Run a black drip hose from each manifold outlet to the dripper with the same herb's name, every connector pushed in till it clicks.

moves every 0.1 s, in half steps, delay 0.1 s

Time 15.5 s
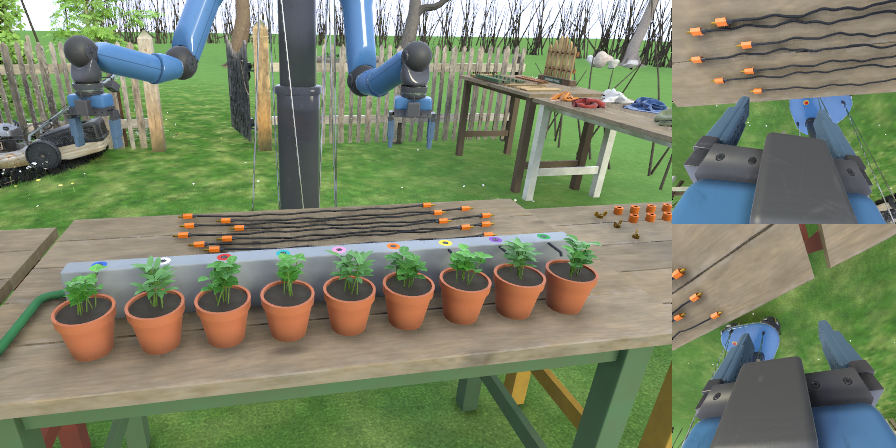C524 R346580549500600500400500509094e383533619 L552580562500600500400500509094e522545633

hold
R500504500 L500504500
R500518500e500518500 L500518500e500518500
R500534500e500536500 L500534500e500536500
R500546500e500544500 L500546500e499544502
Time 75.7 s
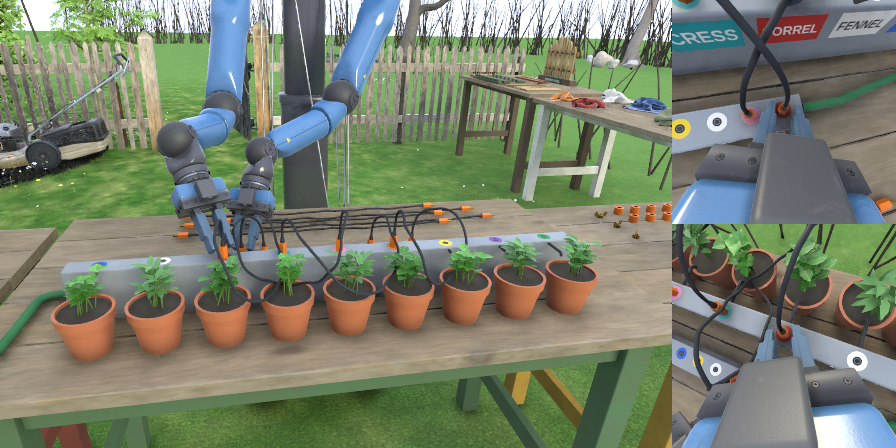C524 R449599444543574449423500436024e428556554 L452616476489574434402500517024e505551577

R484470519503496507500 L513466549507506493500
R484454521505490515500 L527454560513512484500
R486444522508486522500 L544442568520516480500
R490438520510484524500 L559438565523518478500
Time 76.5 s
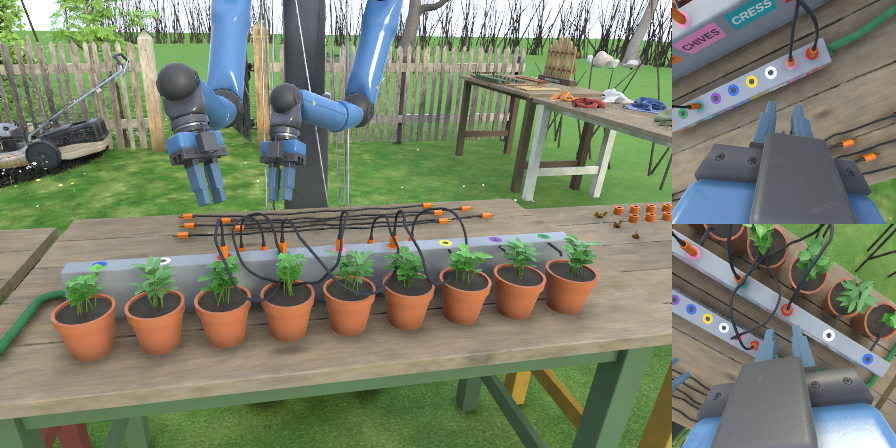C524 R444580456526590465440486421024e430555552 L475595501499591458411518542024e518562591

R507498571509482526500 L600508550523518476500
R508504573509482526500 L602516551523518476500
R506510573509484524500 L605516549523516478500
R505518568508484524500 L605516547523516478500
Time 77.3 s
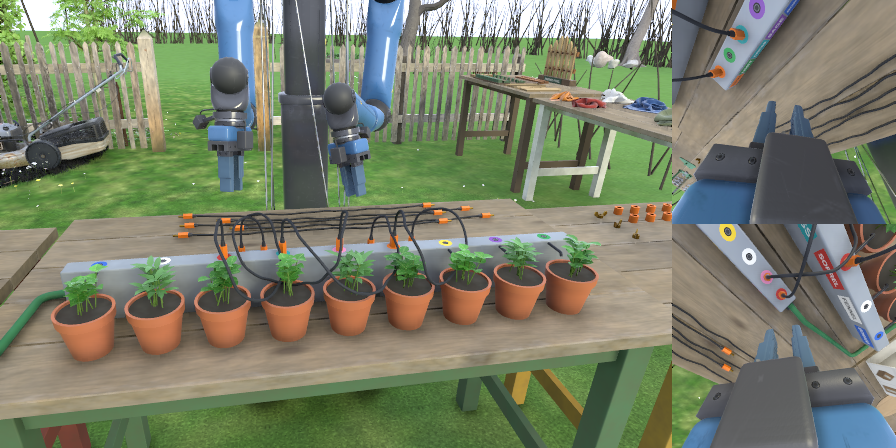C524 R446588487496598479469479407024e436563571 L521601522523596487435526571024e531566603

R504536562507484526500 L605516547521518476500
R504536562509482526500 L605514547521518476500
R504536562510482524500 L605514547521518478500
R504536564508484524500 L605514547521518478500
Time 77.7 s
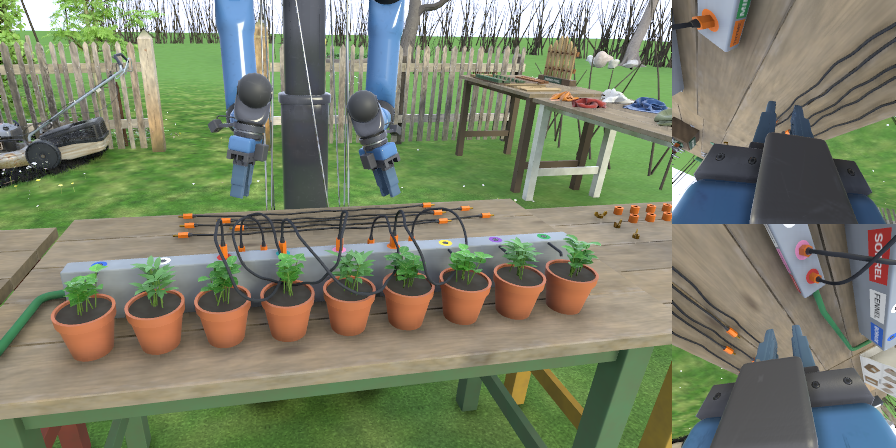C524 R447596501479596483486480403024e436566582 L544604533538593497450523583024e535568611

R504536564508484524500 L605514547521516476500
R504536562508484524500 L603512547521516476500
R502536562510484524500 L603512545521518476500
R503536560510484524500 L605514545521518476500
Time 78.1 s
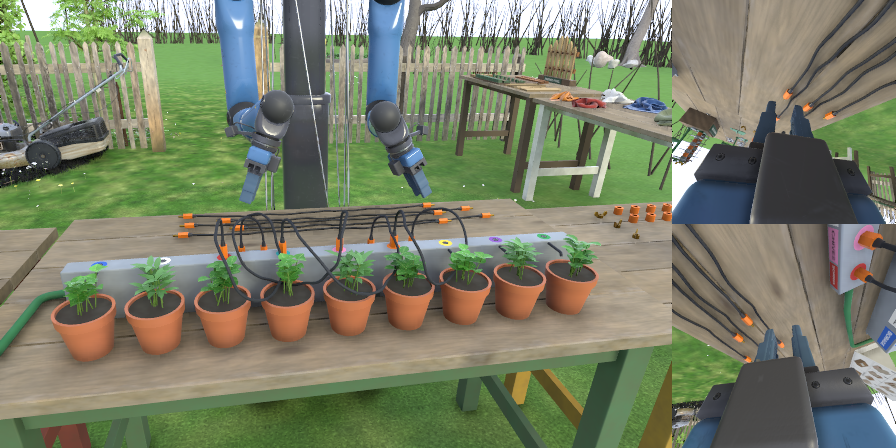C524 R448604515463592485502485401024e434568593 L566607543553585505465516592024e536568619

R503538558509484526500 L605518545523518476500
R504542554511484527500 L601526544523518476500
R503546549513486525500 L596534541521518476500
R501544537511492518500 L577538533518516481500
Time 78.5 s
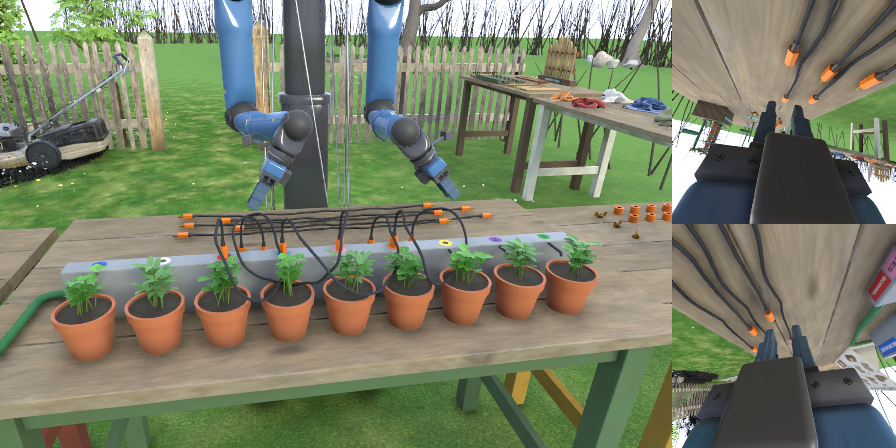C524 R449613527447584487516495401024e431568598 L588613553568573510479505598024e535568625

R501540525508496512500 L557540523513512486500
R501532515 L538534516508506491500
R501520506502500502500 L521524508503502494500
R500510502 L511514504
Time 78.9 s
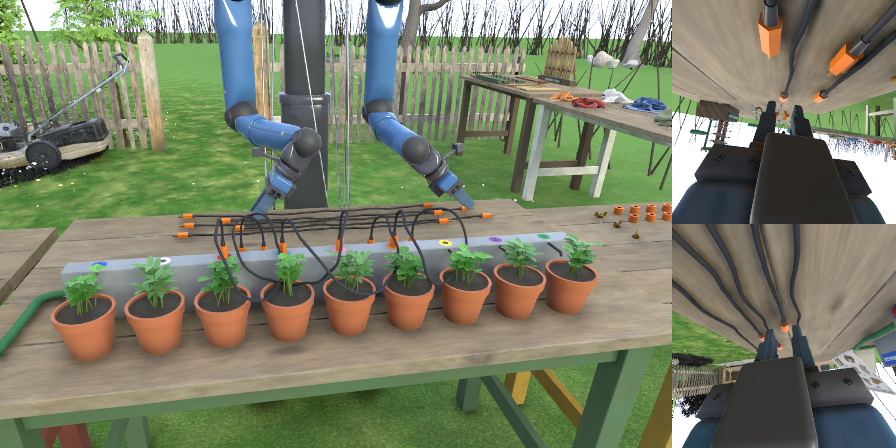C524 R449620531442581489518500402024e431568598 L597620556573567511485500599024e535568626

R500504502
L502502500
R500500500
hold
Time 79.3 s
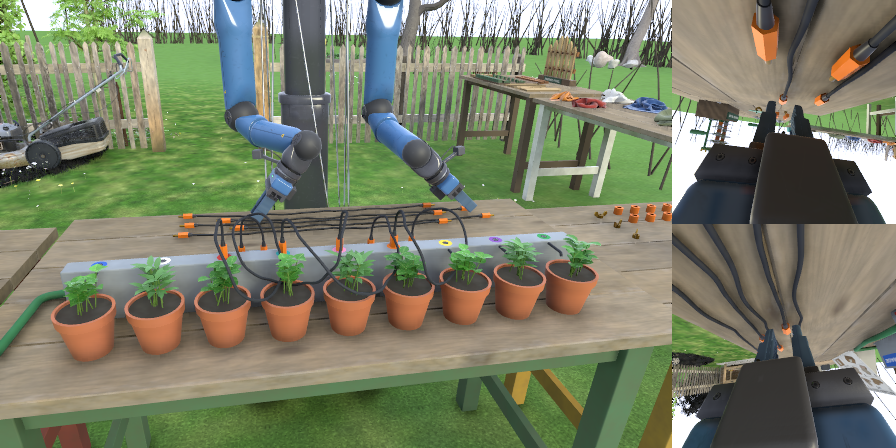C524 R449621531442581489518500402024e431568598 L598621557573567511485500599024e534568626

hold
R484506497498500508500 L524506503
R469512492497502518500 L547514507500498500500
R463516491496502522500 L547520507
R465520493496500520500 L538522505
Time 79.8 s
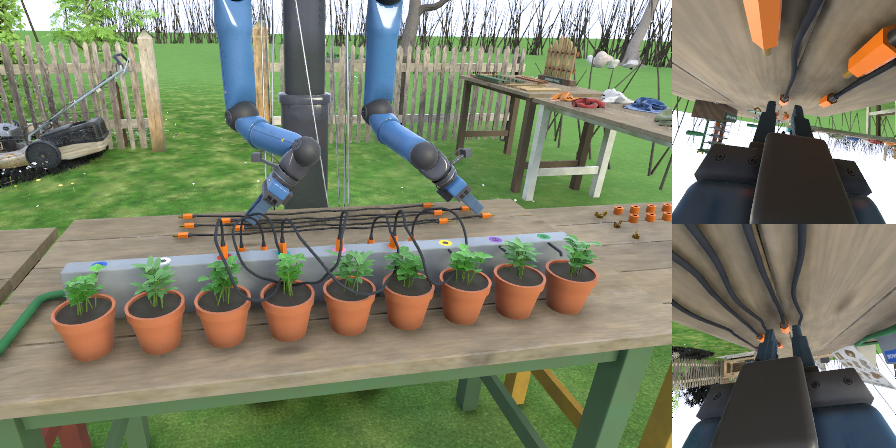C524 R443624530433574488517500401024e432568597 L606624558573567512484500599024e535568624

R474520495497500516500 L526522505
R482518497498500512500 L514518503
R492512498 L506512501
R498506502 L502506500
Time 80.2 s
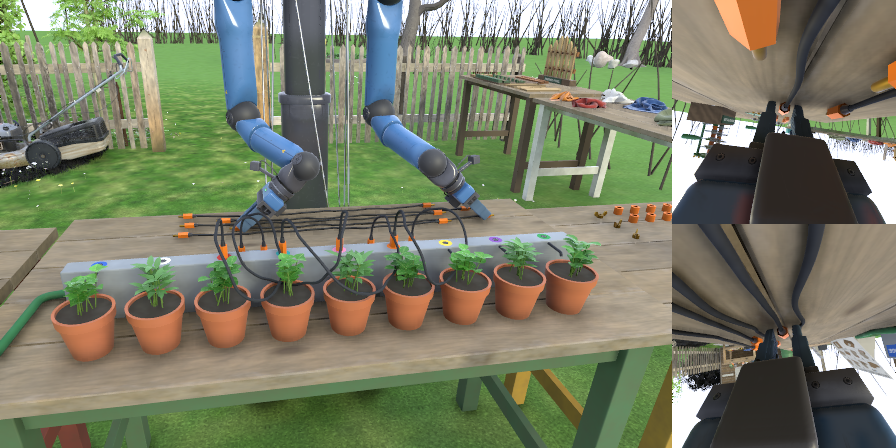C524 R439628529427567487517500401024e433568596 L610628558573567512484500599024e535568622

hold
hold
R500502502500500500476 L500504500500500500476
hold
hold
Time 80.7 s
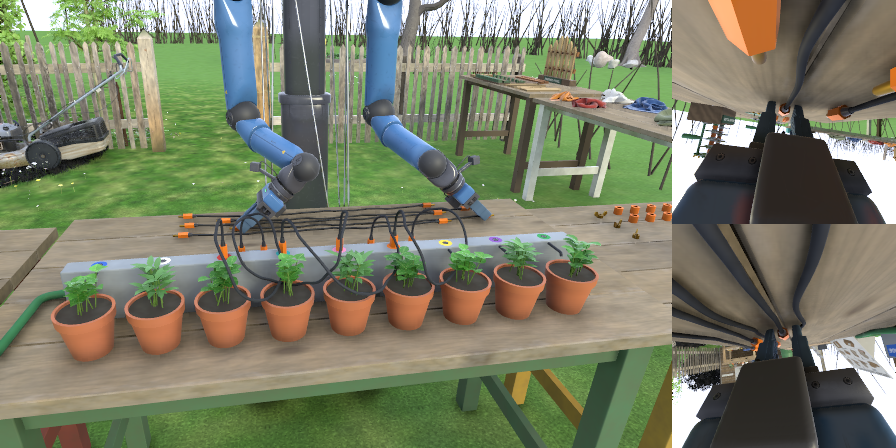C524 R439627529427567487517499402024e433568596 L610628558574567512484500599020e535568622

hold
hold
hold
hold
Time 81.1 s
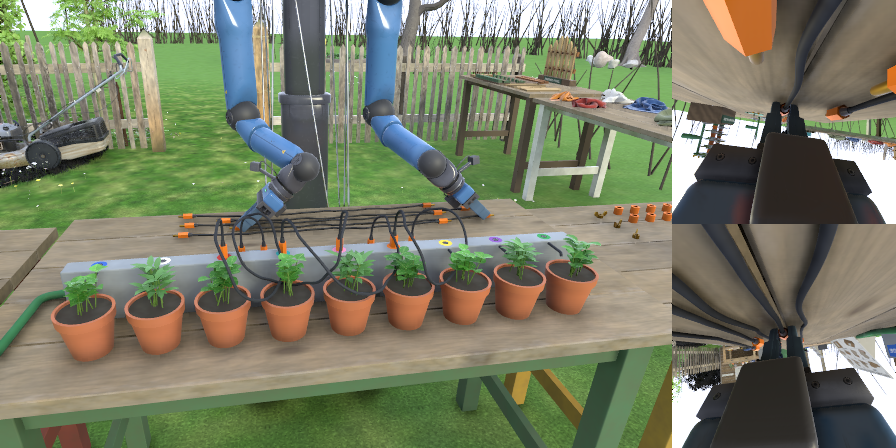C524 R439628529427567487517500401013e433568596 L610628559574567512484500599012e535568622

hold
R501482496498502498500 L501484496497498504500
R501462494493506495500 L501462494493496507500
R502444492486508487500 L502442490490492508500
R502434490483510482500 L500434488487488512500
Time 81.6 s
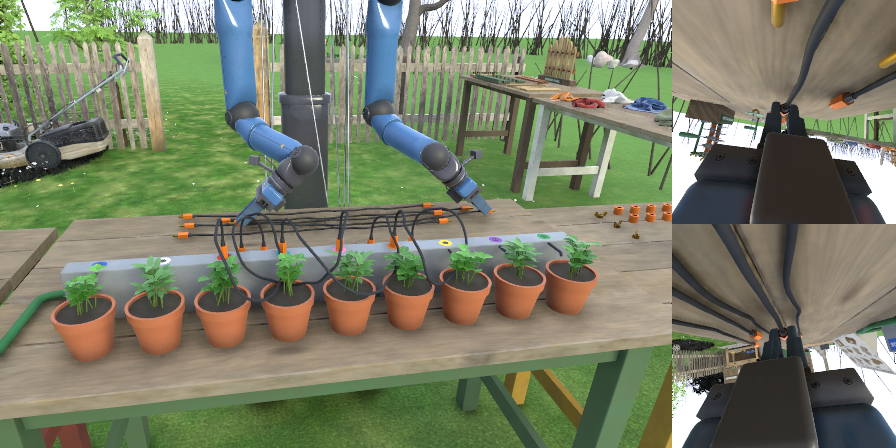C524 R440620528430570486513493401013e431568598 L610620557570570511481504598012e535568622

R501434484478512479500 L500434478483486513500
R501440476476512479500 L501438465483484513500
R502440468474512479500 L502440458483484515500
R503440464474514479500 L503440454482484517500
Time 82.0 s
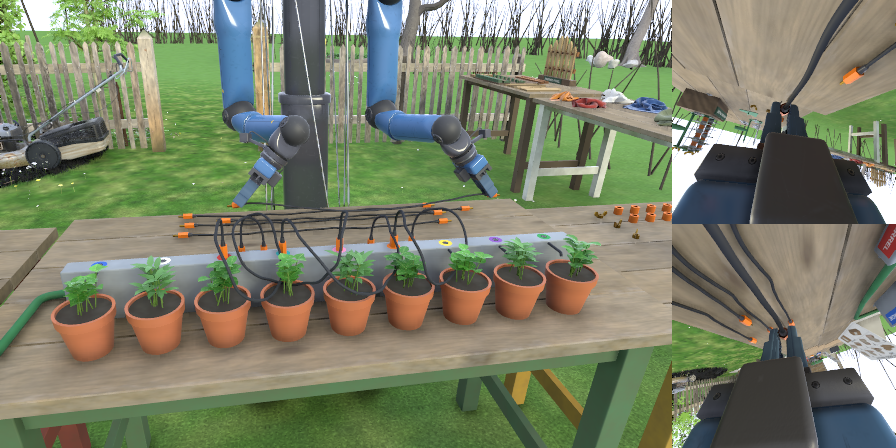C524 R440606523441578478502474403013e429568601 L610606550561579509469514594012e538568616

R503440464476516479500 L501440451482484517500
R503438464478516479500 L500438449483484515500
R503436464478518479500 L502436449481484515500
R505438462478520479500 L502436449480484517500
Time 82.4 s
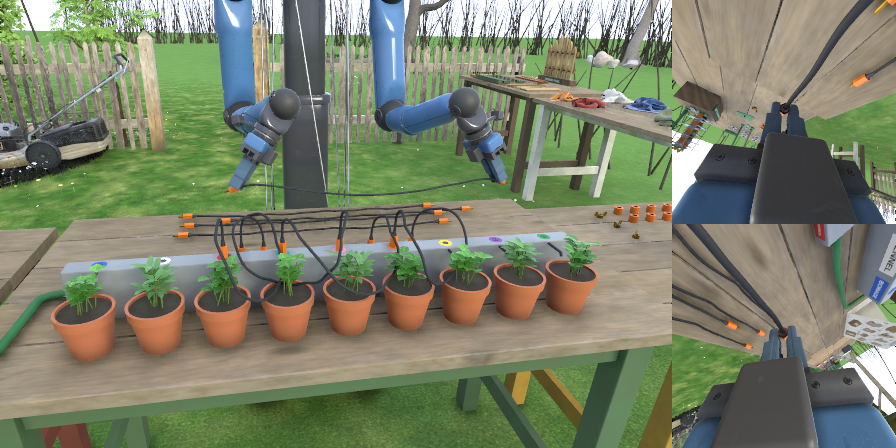C524 R441592515452582470484458411013e431568598 L610592539550587504455522587012e545566603

R505442462480522480500 L501442445480484517500
R505448462480522480500 L499448441480482517500
R505462462482520478500 L499462433480482517500
R505476464482520476500 L497474424480484517500
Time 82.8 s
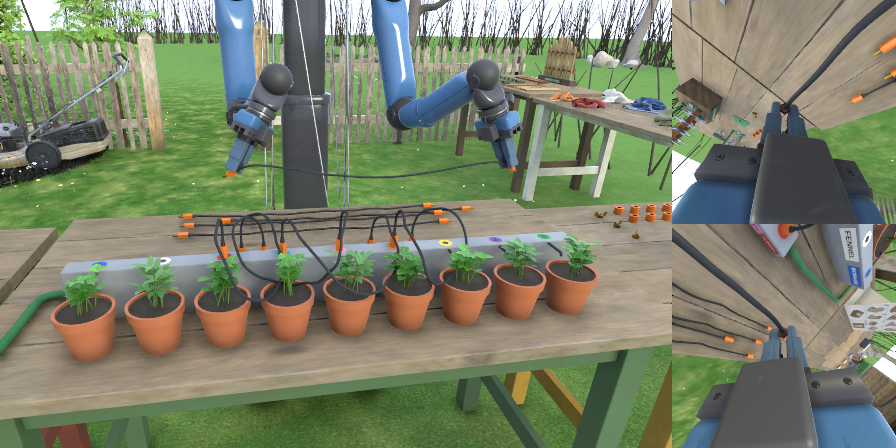C524 R442582507459584465465450421013e434568593 L610582528540592497443527577012e551563594

R507484465482522476500 L495484420480484517500
R507488465484522477500 L494488415480484517500
R507490463486522477500 L495490413480484517500
R507492463487524475500 L495492411478484516500
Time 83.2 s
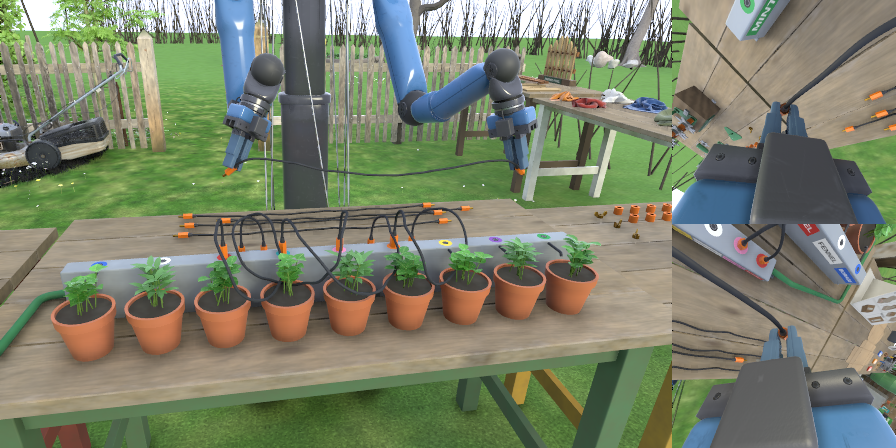C524 R443578498469587461441450437013e436567586 L609578506527595487428529563012e558555578

R509492463487524475500 L493492413478482518500
R513492466488524477500 L486490416478482518500
R523492474490526478500 L472492425478482516500
R538494485490526476500 L453496440478482516500
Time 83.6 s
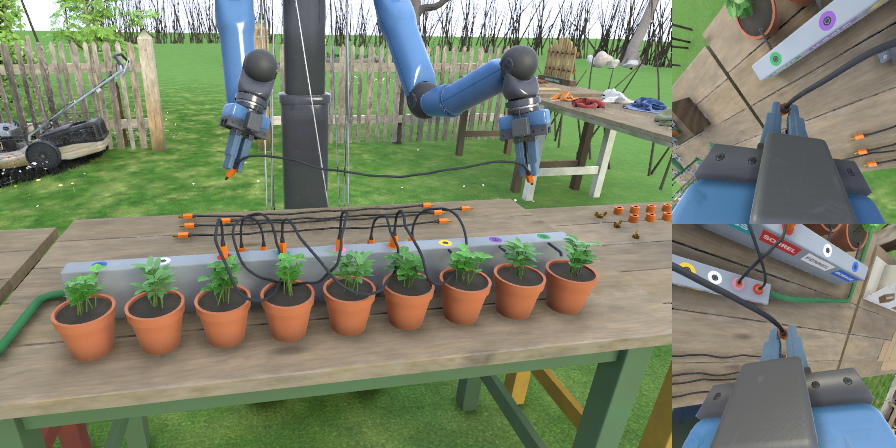C524 R447577491477588458421458455013e437566580 L605576488517595475417527548012e562549569

R552498494489526475500 L431498456476482518500
R561500502488526477500 L414500469476482518500
R564502504488524479500 L407502474478482518500
R566504505486524479500 L407504476478484518500
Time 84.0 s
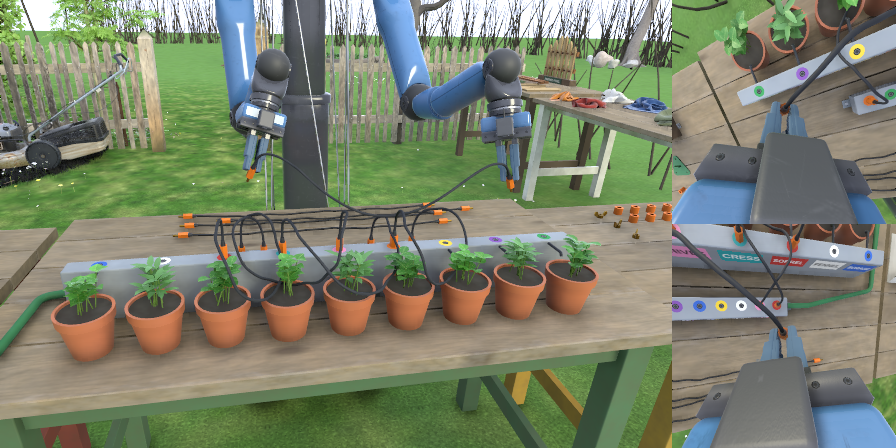C524 R458576490483587455409468473013e439566579 L590576480510592462408523533012e557551571

R568514505484524478500 L411508474478484518500
R566526507482524478500 L416512471480482519500
R565540511482524478500 L420518470480482519500
R563552512481524480500 L429522470478484518500
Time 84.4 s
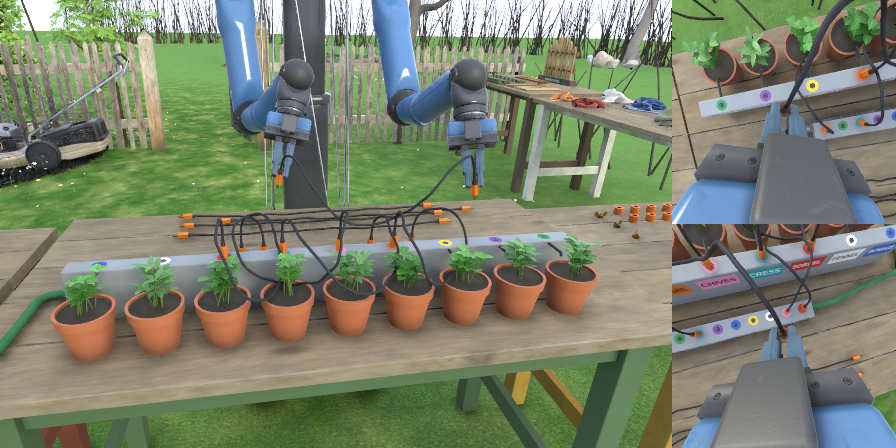C524 R473581491487583446402481495013e441566582 L571579474504586449402514517012e549556576

R553564508480522480500 L440526472478484518500
R540574504480522480500 L454530473480484517500
R528584491485518483500 L473538472485488513500
R519590477490510488500 L487542475490492508500
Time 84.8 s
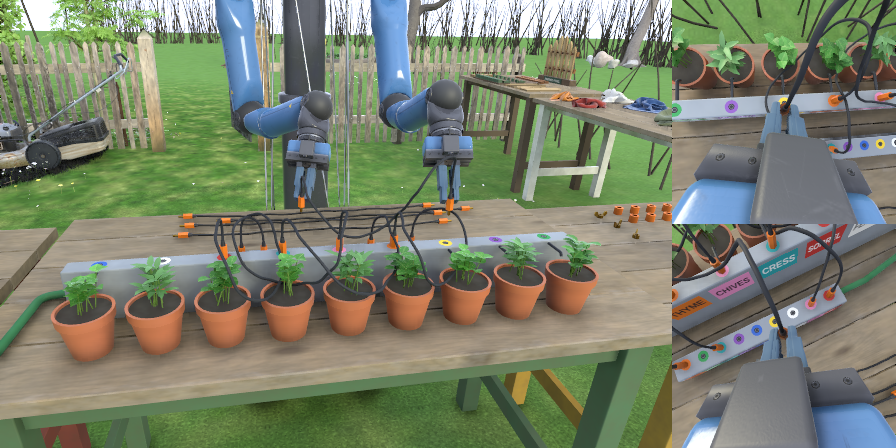C524 R484599492489576436401498515013e439567589 L558586467500577436400501502012e544559581

R514570460495504495500 L494538478495496503500
R510544449 L499532484
R507522456 L502520490
R504510470 L501512496
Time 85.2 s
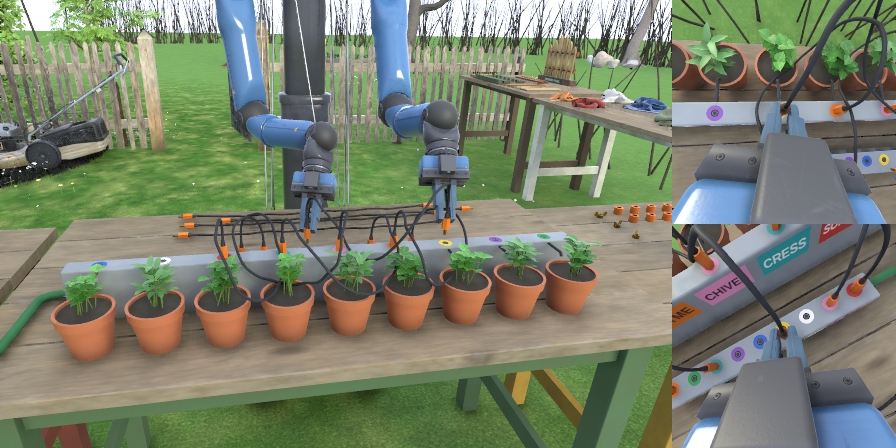C524 R487610482489575435401500517013e443566583 L557594463500576435400500500012e543559580

R503504486 L500504498
R501500496 L500500500
R500498498
hold
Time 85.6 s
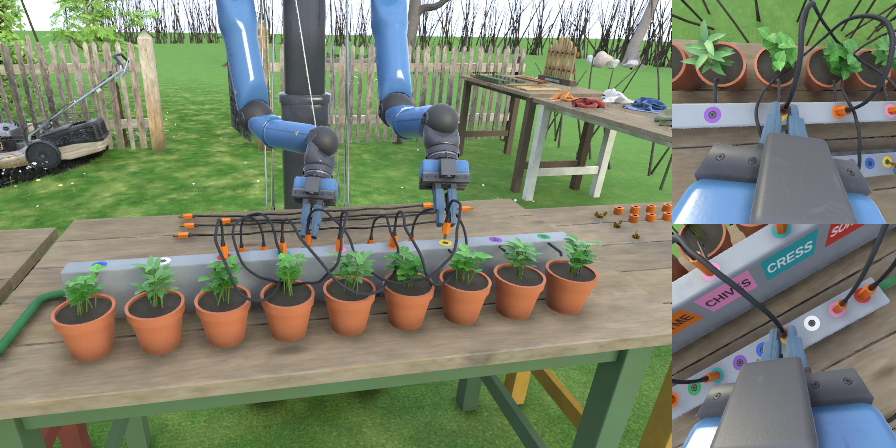C524 R487611480489575435401500517013e444565581 L557594463500576435400500500012e544559579

hold
hold
R498504502 L504504501498498502500
R496508501498502502500 L506508501
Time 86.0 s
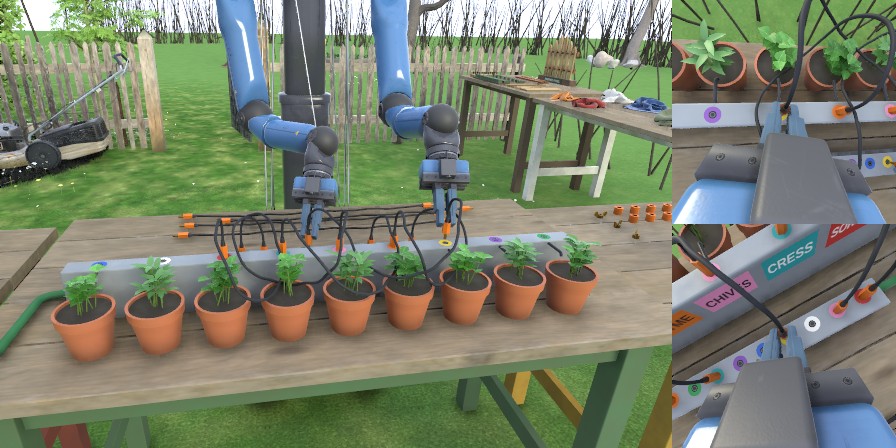C524 R487611480489575435401500517013e444565581 L558595463500575434400500500012e544559580

R496508501 L504510503498498502500
R500508500 L502510500
R500510500 L500510500
R500514500 L500514500
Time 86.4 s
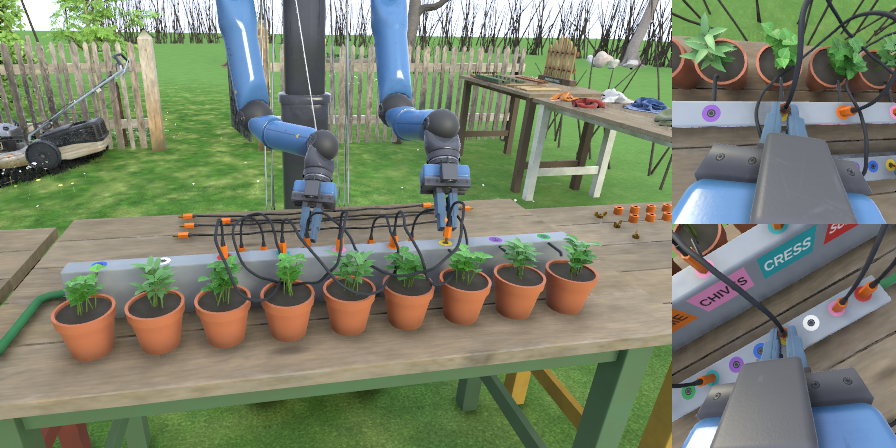C524 R487614480488574434402500518013e444565582 L558597463500574433400499499012e544559580

R500526502504500501500 L500528502504500501500
R498540502508500500500 L502546500508500500500
R495550503512500500500 L502560500512500500500
R495560503516500503500 L502572502516500501500
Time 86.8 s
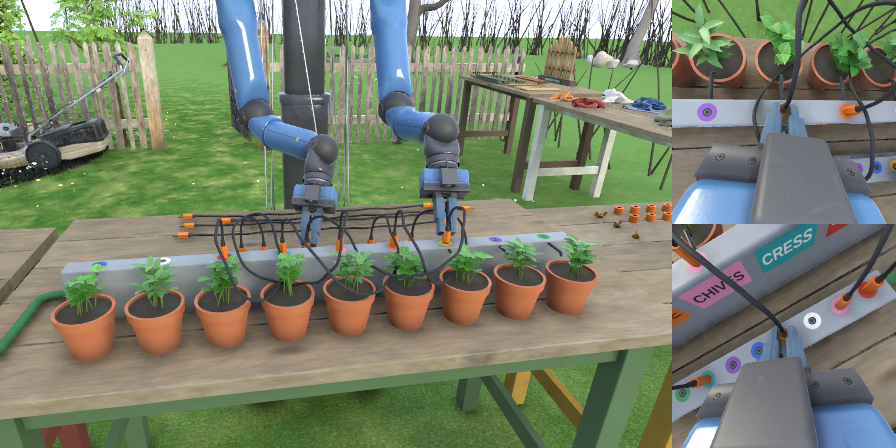C524 R487617480489574434401500517013e445565580 L558600463500575433400499499012e544558579

R495556503 L502568502
R495552503 L502562502
R496536501510500500500 L502542502512500502500
R498518500504500499500 L500522500506500501500
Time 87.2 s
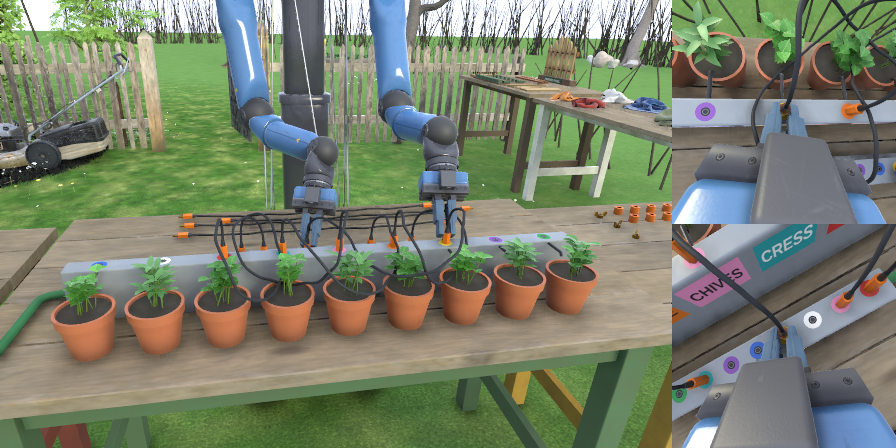C524 R487617480488574434402500517013e445565580 L558600463500574433400499499012e544558579

R498504500502500500500 L500506500504500501500
R498496500500500500500 L500496500502500500500
R498494500 L500494500
hold
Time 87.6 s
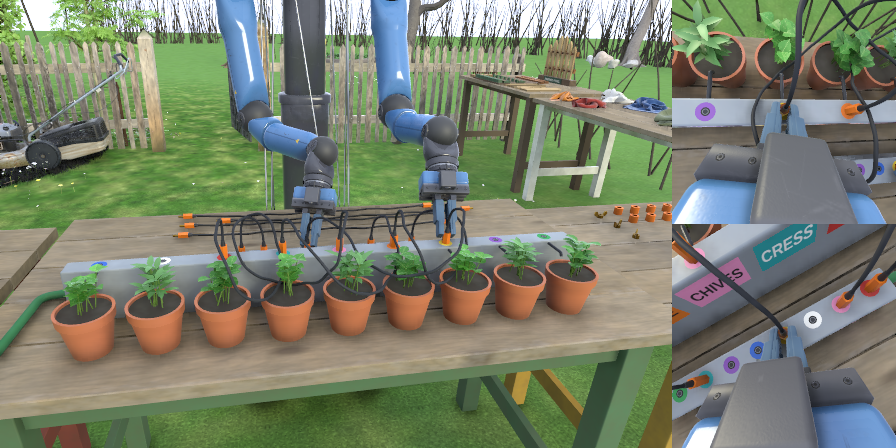C524 R487617480489574434401500517013e444566582 L558600463500575433400499499012e544560581

hold
R500500500 L502500500
R500506500500500500512 L502506500500500500512
R500504500
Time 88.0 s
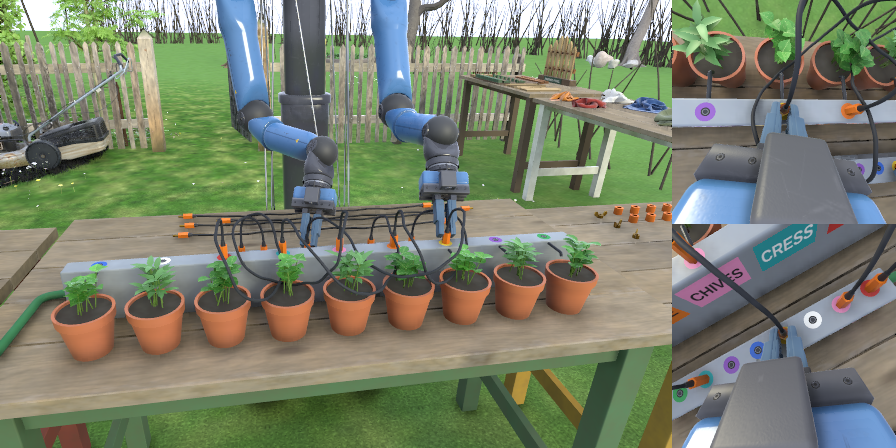C524 R487617480489574434401500517013e444565581 L558600463500575433400499499012e544559580

R500502500 L500502500
R500500500
L500498500
R500494508 L498492508
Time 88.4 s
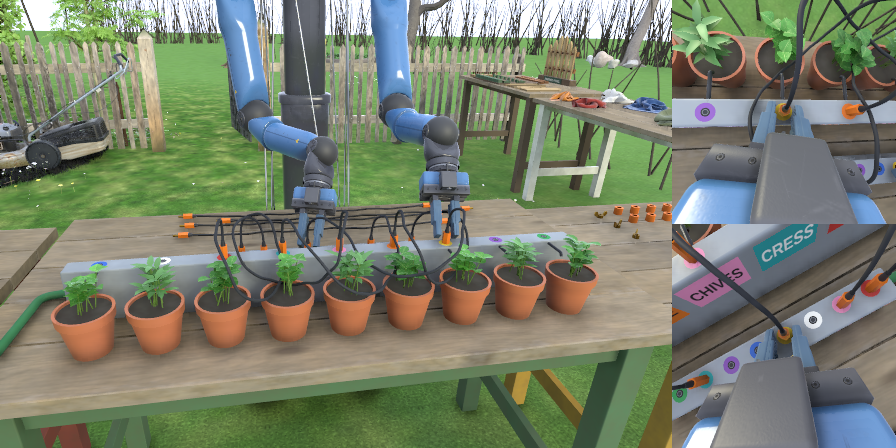C524 R487617480489575434401500517025e444565581 L558601463500575434400499499024e544559580

R500488518500500502500 L499484516500502498500
R504480529503494505500 L500472522505506495500
R506476540508490510500 L501464527510508492500
R504474542513484515500 L501458525515512487500
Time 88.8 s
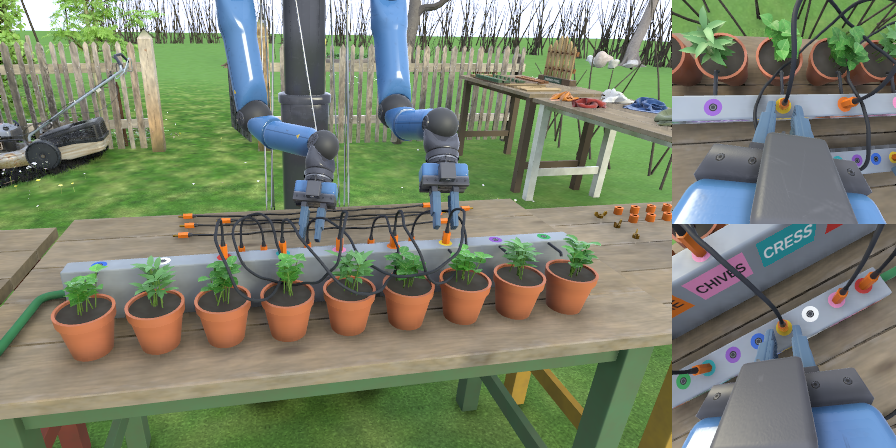C524 R488613485489575435401497514025e443566584 L558596466500576436400501502024e543560582

R502474539519478518500 L500456520518516483500
R495470536520476520500 L501452515520518483500
R488466530520476520500 L501454515522518484500
R483464525520478520500 L500462520522518482500
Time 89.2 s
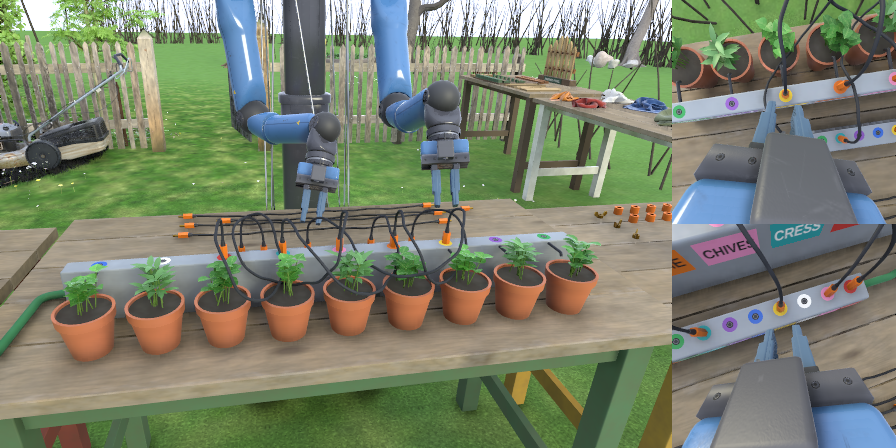C524 R487606494487583446402481493025e442566586 L559585471503585448402514517024e544557577

R478462520520478522500 L500470531522518482500
R476460520520476522500 L502480541520518483500
R474462519520478520500 L503492549520518483500
R470470519520478520500 L503498556522518482500
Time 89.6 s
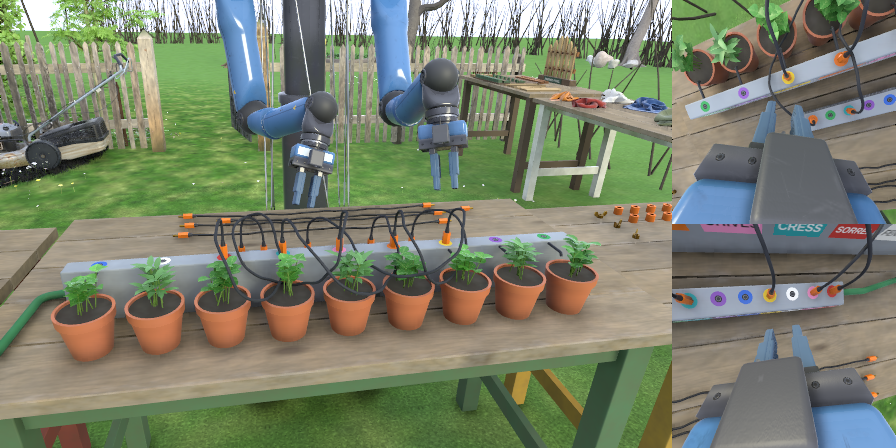C524 R482598499483588455408469475025e442566585 L559580479508591459408522531024e543556575

R466480518520476520500 L503500558522516482500
R460494517520476520500 L503504558520516483500
R452504515518478522500 L503508558520518483500
R450512517518478522500 L503514556522518482500
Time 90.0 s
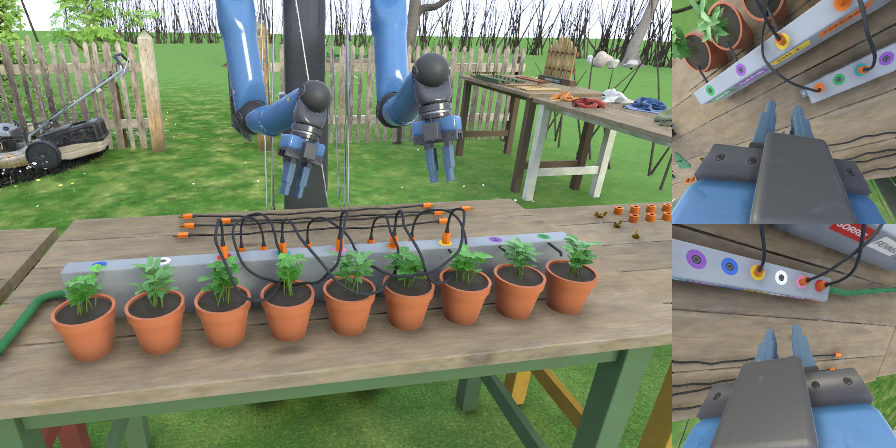C524 R473595503475591466422460451025e442566584 L560581493517595474418528549024e541559580

R449514519520476520500 L503522556522518482500
R448516518520476520500 L502526551520518483500
R448516516520478520500 L503530549520516483500
R448516516520478522500 L504532550520516481500
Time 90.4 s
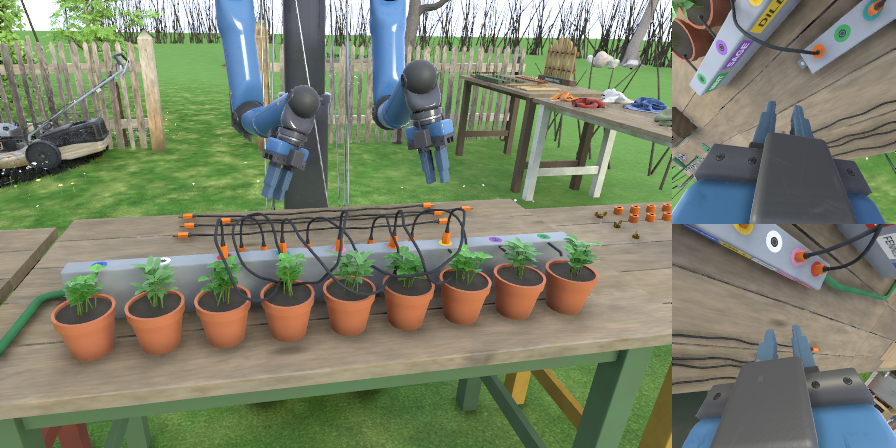C524 R463599506467591474437459434025e440567585 L560586503526595484428530563024e539561585

R448516516518476522500 L504532550520518481500
R448516516519476520500 L503532549522518482500
R448514516520478520500 L504532550522516482500
R448514516520478520500 L504532550520518483500
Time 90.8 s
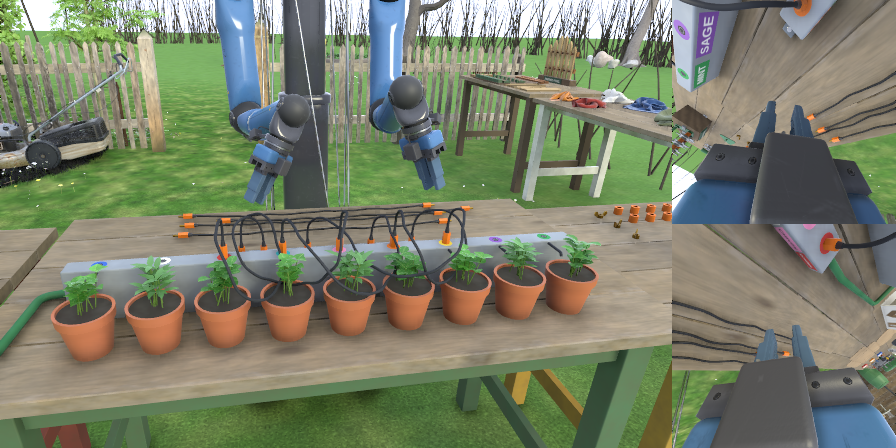C524 R449602510456588482459463417025e436567589 L562594516539592497443527578024e537564594

R448514516518476522500 L504530550520518483500
R448512516518476522500 L503530549520518481500
R448512514520476520500 L503530549520518481500
R448514514520478520500 L505530548520516483500
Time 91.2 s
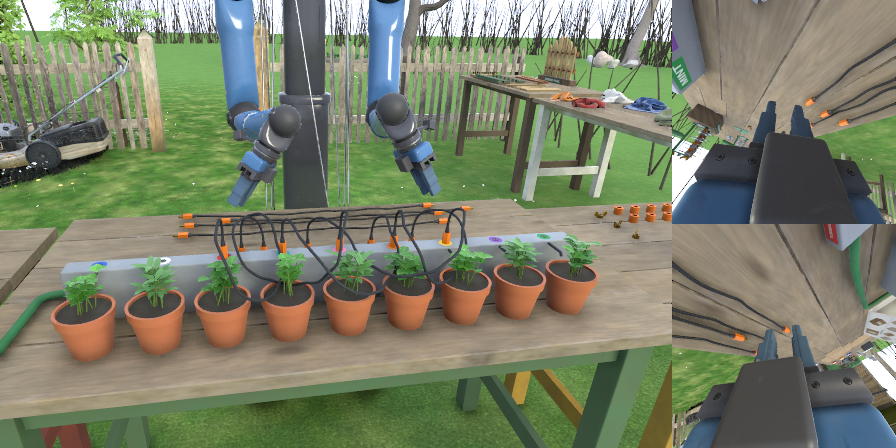C524 R438606514445582486482472406025e434568593 L562601527552586503459521588024e536567603

R448514514519478520500 L505530548520516483500
R451516513519476520500 L503530545520518483500
R455518514520476522500 L504532544520518481500
R459524512520476522500 L504534542522518482500
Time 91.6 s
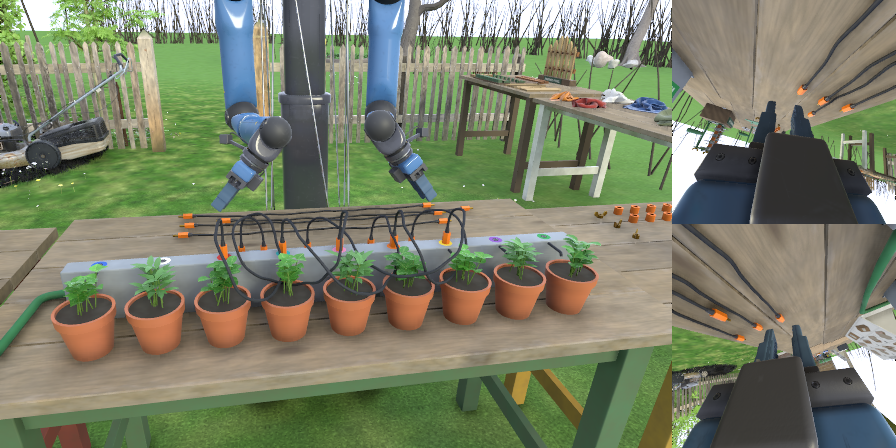C524 R427609517435575487503485401025e431568597 L563608537564577508473512596024e535568611

R464530509519478520500 L503536535520516483500
R470536506515482515500 L502540529517514487500
R475538505512486513500 L504542523514512489500
R483530505505492507500 L503536517507506493500
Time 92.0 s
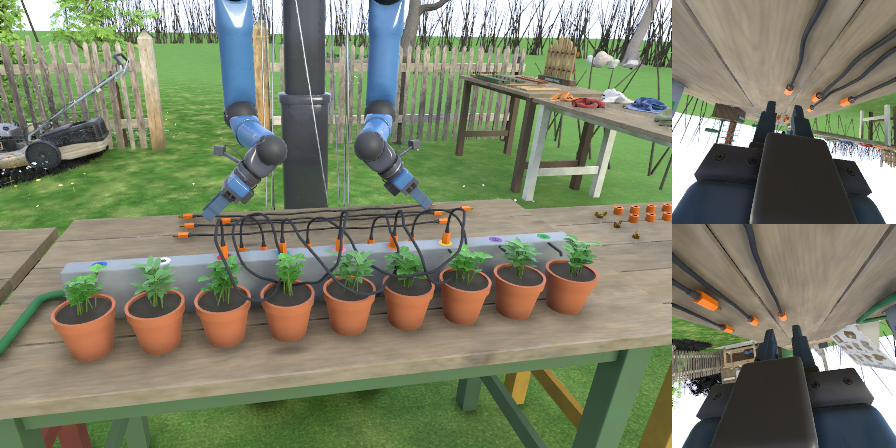C524 R419617519428568486518499402025e430568599 L564617544573568510485501599024e536568616

R493524503 L500526510
R498514502500500500500 L499516504
R500506500
L500502500
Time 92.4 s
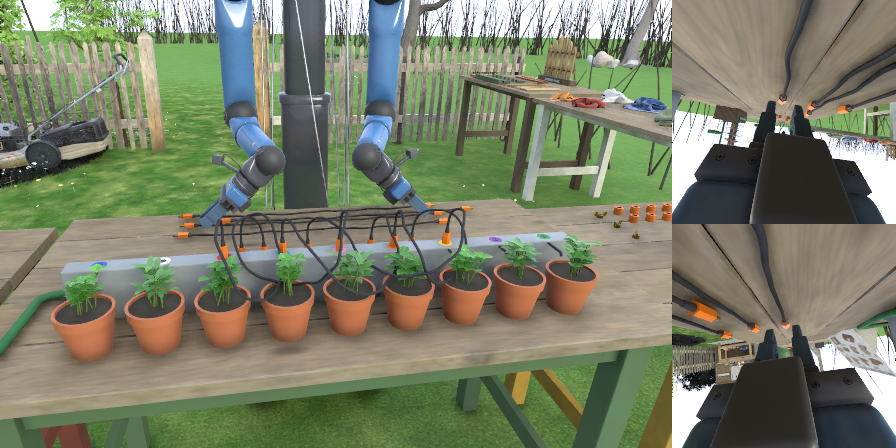C524 R418621519427567486519500402025e430568600 L564621545573567510486500599024e536568617

R500500500
hold
hold
R473506495 L526504503500498500500
R447512488 L550512506500494500500
